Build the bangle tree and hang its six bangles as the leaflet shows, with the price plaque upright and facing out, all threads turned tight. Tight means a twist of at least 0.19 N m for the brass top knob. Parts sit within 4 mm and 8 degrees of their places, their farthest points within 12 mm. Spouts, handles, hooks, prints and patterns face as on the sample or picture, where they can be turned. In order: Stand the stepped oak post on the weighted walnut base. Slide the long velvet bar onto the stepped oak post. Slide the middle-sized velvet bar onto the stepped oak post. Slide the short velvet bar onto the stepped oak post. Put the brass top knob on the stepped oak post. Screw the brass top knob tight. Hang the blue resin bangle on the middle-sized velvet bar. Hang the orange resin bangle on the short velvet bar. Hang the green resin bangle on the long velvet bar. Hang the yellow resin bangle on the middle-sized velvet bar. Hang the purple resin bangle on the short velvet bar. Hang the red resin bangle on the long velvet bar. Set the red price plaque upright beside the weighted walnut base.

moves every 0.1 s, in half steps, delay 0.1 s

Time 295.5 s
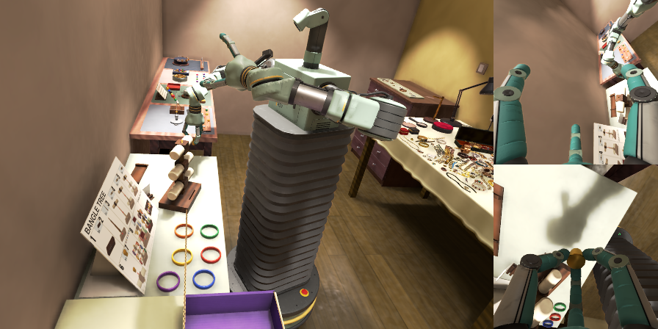C529 R454677610501600499600499495022t500481646i517511646m484510646e483609673 L489554488453508588582540541142t500582647i571459647m429459647e588559424

R510492492 B491540500
B489549500
B488556500
B487561501
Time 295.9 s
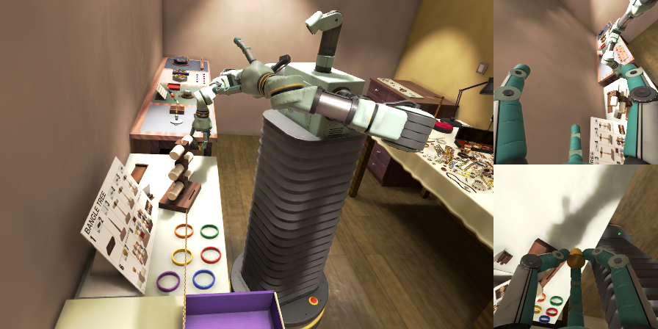C529 R468676593500600500600500495022t500481646i517511646m484510646e495609658 L504554471453507588582540541142t500582647i571459647m429459647e602560408

B486563501
B486563500
B487560500
Rt500521488m524486484 B488556500
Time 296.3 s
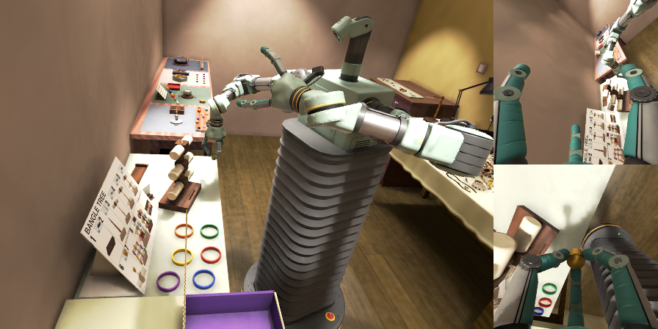C529 R485676573500600500600500496022t500481646i517511646m484510646e513609637 L521554451453507588582540541142t500582647i571459647m429459647e618559388

B489549500
B491540500
B493529501
B496518500
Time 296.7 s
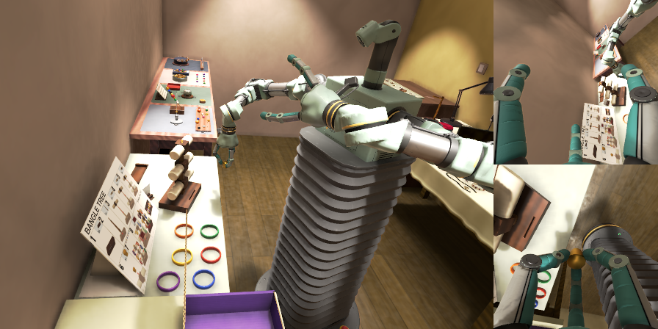C529 R496676559500600500600500496022t500481646i517511646m484510646e522609626 L533554437452506588582540541142t500582647i571459647m429459647e628559376

hold
hold
hold
hold
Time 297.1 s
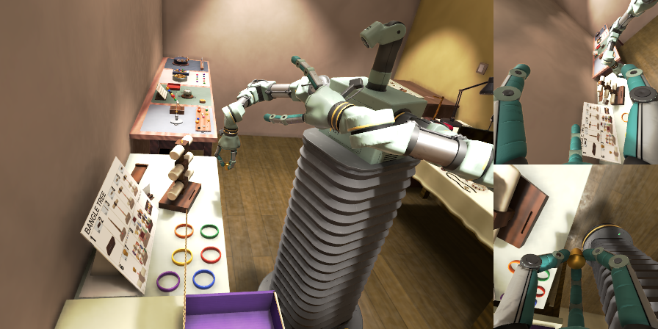C529 R497676558500600500600500495022t500481646i517511646m484510646e526609622 L533554437453507588582540541142t500582647i571459647m429459647e631559373

hold
hold
hold
hold
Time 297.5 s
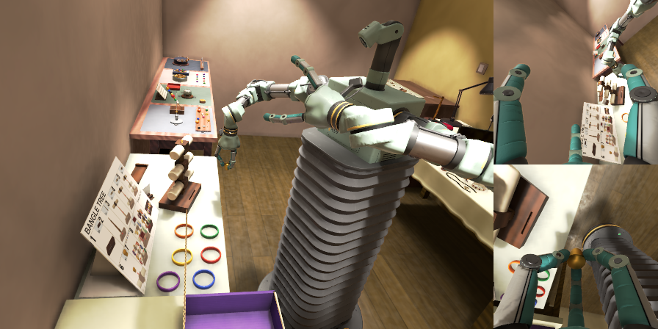C529 R498676558500600500600500496022t500481646i517511646m484510646e525609622 L534554436452507588582540541142t500582647i571459647m429459647e631559373

hold
hold
hold
hold
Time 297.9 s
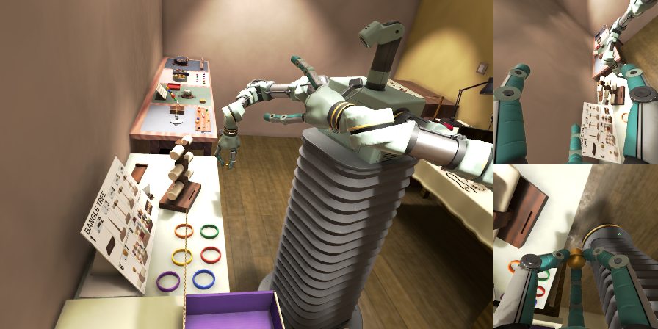C529 R497676558500600500600500496022t500481646i517511646m484510646e525609622 L534554436453507588582540541142t500582647i571459647m429459647e631559373

R492484496496494502500
R478470492492484506500
R462454486488472510500
R452442482484464512500i474485483m524486485
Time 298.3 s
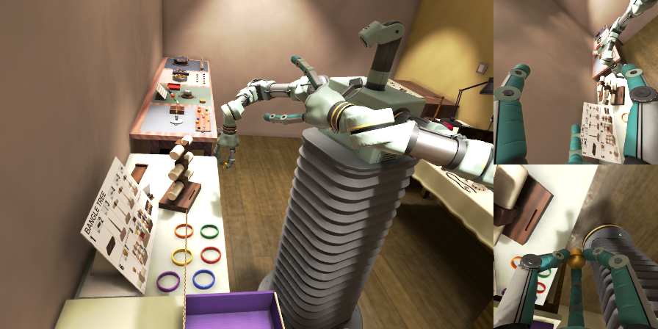C529 R495673557499600497600501501022t500481646i517511646m484510646e525608622 L534554436453507588582540541142t500582647i571459647m429459647e631559373

R444428477484454514500
R436416475482448516500
R428408473486444518500
R422402473488442518500
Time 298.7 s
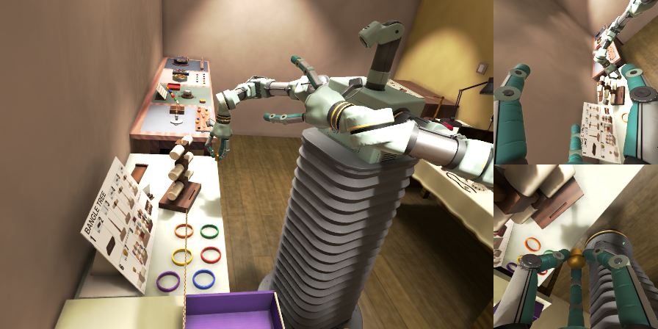C529 R484662553493599486596511527022t500482646i517511646m484510646e524605622 L534554436453507588582540541142t500582647i571459647m429459647e631559373

R414398475496444514500
R408398479502446512500
R400400485512452506500
R398410491518458502500
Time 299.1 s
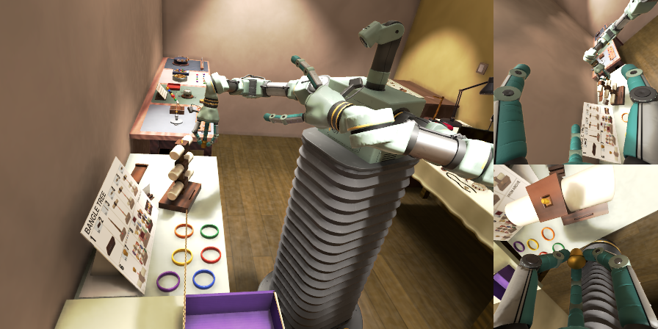C529 R469645548491598481580519556022t500482646i517511646m484510646e517604616 L534554436452507588582540541142t500582647i571459647m429459647e631559373

R400428497524466496500
R412450501526472492500
R436480501524480492500
R462504504520488492500
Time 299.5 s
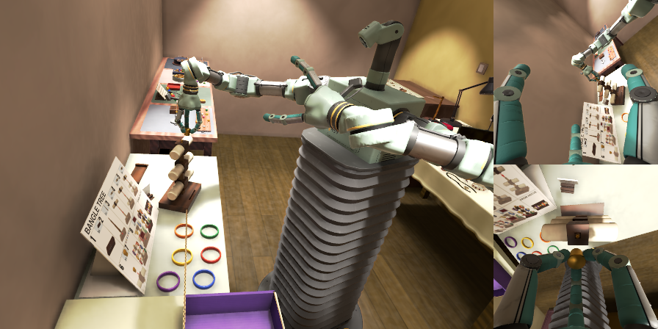C529 R452634548497600492567508574022t500482646i517511646m484510646e505599599 L534554436453507588582540541142t500582647i571459647m429459647e631559373

R484514504512494496500
hold
hold
hold
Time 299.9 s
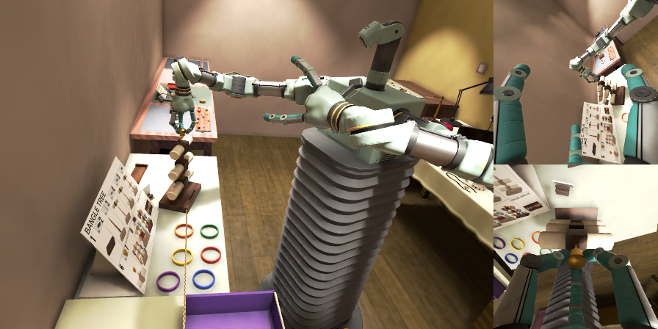C529 R448636549500600499564501577022t500482646i517511646m484510646e501597592 L534554436453507588582540541142t500582647i571459647m429459647e632559373

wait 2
Rm525487484
R504496498
R504496498
hold
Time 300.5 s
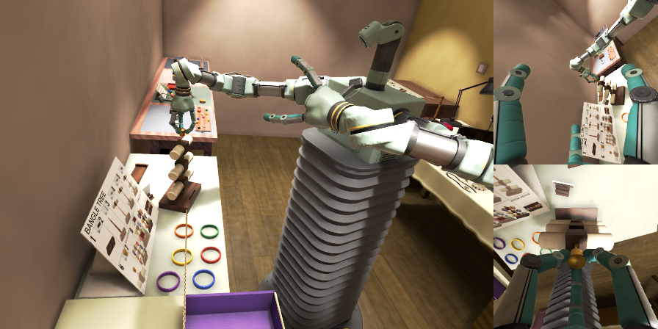C529 R448636549500600499564501576022t500482646i517511646m484511646e501597592 L534554436453507588582540541142t500582647i571459647m429459647e631559373

hold
hold
R502504500502500500500t499527484i466480473m532482476
R500512502t499529482i464479470m534481473
R500520502m534480473
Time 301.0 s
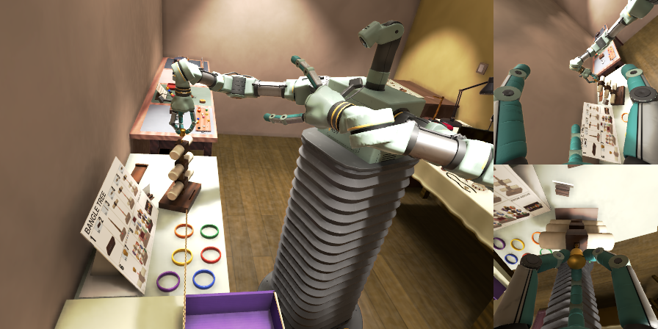C529 R448636548500600500564500576022t500482646i517511646m484511646e501598592 L534554436453507588582540541142t500582647i571459647m429459647e631559373

R502518502
R504516500
R504512500
R502510500
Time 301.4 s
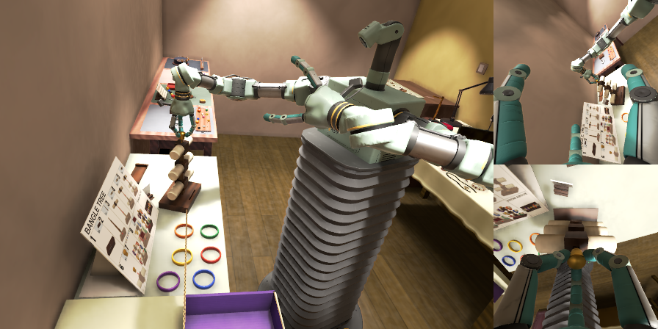C529 R448640549500600500564500576022t500482645i517512646m484511646e501600591 L534554436453507588582540541142t500582647i571459647m429459647e631559373

R502510500
R502508500
R504508500
R504504500
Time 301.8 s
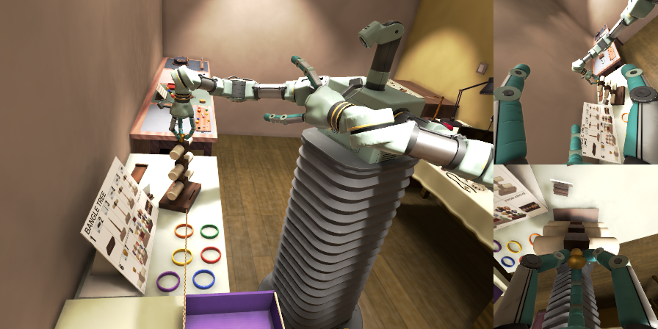C529 R448642549500600500564500576022t500482645i517512646m484511646e502601591 L534554436453507588582540541142t500582647i571459647m429459647e631559373

hold
hold
R502500502500542500500
R502500502500586500500
R500500502500620500500
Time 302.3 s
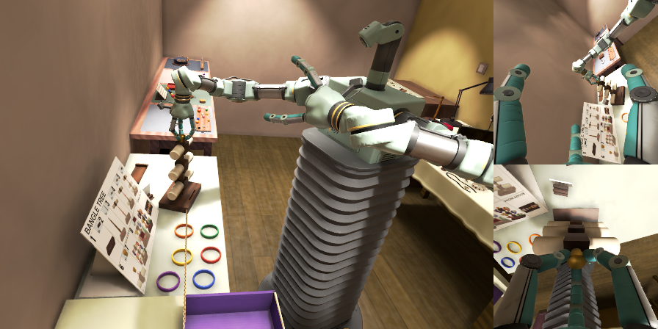C529 R448643548500600500568500573022t500482645i517511646m484511646e502602591 L534554436453507588582540541142t500582647i571459647m429459647e631559373

R502500502500628500500
R502500502500630500500
R502500504500630500500
R502500502498630500500
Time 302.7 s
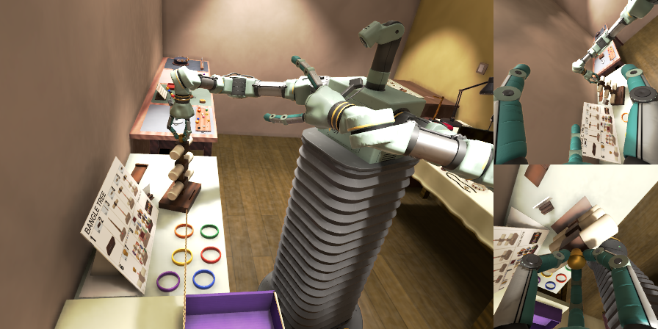C529 R448643549500600500599500511022t500482645i516511646m484511646e501597593 L534554436453507588582540541142t500582647i571459647m429459647e631559373

R502500504498632500500
R502500504500632500500
R504500504500632498500
R504500502500630498500
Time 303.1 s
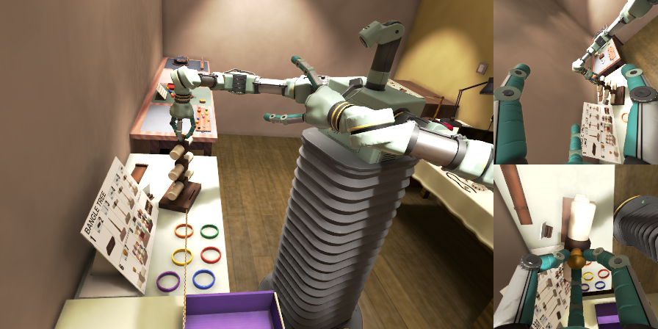C529 R448643549500600500578500438022t500482645i516512646m484511646e501594594 L534554436453507588582540541142t500582647i571459647m429459647e631559373

R504500502500630500500
R504500502500630500500
R504500502500630500500
R504500502500630500500
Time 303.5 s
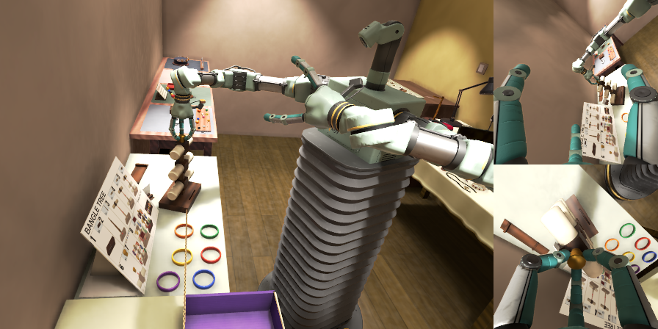C529 R448643549500600500513500401022t500482645i516512646m484511646e501590595 L534554436453507588582540541142t500582647i571459647m429459647e631559373

R504500502500630500500
R504500502500632500500
R504500500500632500500
R504500500500630500500
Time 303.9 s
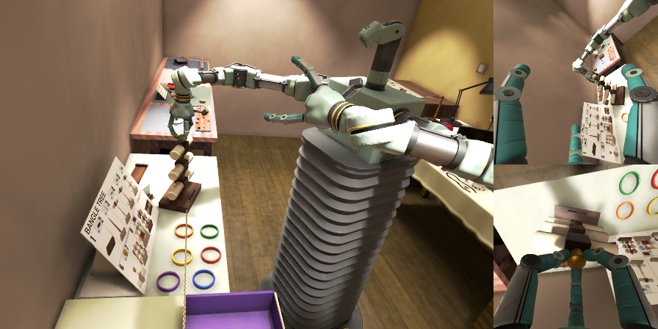C529 R448643549500600500440500420022t500482645i516512646m484511646e502587596 L534554436453507588582540541142t500582647i571459647m429459647e631559373

R504500500498630500500
R504500500498630500500
R504500500498630500500
R502500500500630498500
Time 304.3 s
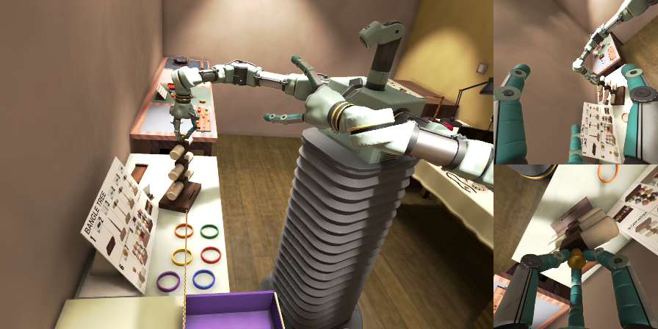C529 R449643549500600499401499484022t500482645i516512646m484511646e502584596 L534554436453507588582540541142t500582647i571459647m429459647e631559373

R502500500500630498500
R502500498500632498500
R502500498500632500500
R502500500500630500500
